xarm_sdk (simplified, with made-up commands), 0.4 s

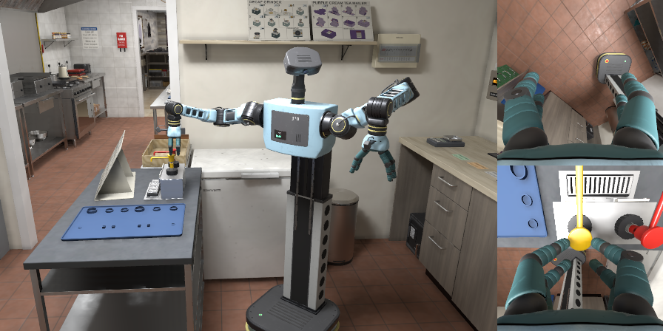R 291 -562 239, 2 -3 -100, -73 -69 0, 29, tips 18 -22 131, 19 23 131, -19 22 131, -19 -22 131. L 345 478 367, 0 0 -100, 0 -100 0, 112, tips 19 66 131, 19 -66 131, -19 -66 131, -19 66 131. Base. Camera 1654 940 820, -76 -57 -31, -61 80 1
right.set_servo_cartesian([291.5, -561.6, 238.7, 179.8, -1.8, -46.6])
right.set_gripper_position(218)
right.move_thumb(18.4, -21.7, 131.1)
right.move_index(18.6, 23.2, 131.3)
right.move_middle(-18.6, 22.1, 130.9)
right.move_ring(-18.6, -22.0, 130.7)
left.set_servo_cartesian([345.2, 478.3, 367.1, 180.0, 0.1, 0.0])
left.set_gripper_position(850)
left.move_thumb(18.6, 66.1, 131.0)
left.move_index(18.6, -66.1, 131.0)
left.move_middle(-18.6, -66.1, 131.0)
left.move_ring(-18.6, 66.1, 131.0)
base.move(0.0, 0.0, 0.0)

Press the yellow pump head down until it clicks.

right.set_servo_cartesian([291.3, -561.3, 242.4, 179.7, -1.7, -46.5])
right.set_gripper_position(57)
right.move_thumb(18.4, -10.6, 128.8)
right.move_index(18.6, 8.6, 127.9)
right.move_middle(-18.6, 8.3, 128.5)
right.move_ring(-18.6, -9.2, 128.4)
left.set_servo_cartesian([345.2, 478.5, 367.0, 180.0, 0.1, 0.0])
base.move(0.0, 0.1, 0.0)
